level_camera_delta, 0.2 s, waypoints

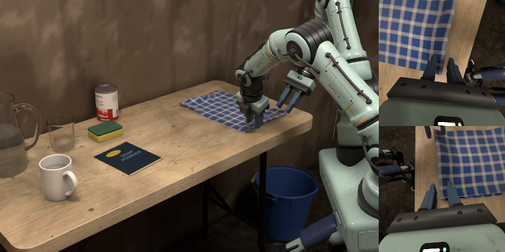R 336 667 1557, -54 75 -38, -72 -18 67, 28. L 218 669 1439, 17 89 41, 71 18 -68, 28. Camera 706, 0 43 90, 100 -1 0

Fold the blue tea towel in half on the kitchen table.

R500516500501500500500 L500516499501499501500
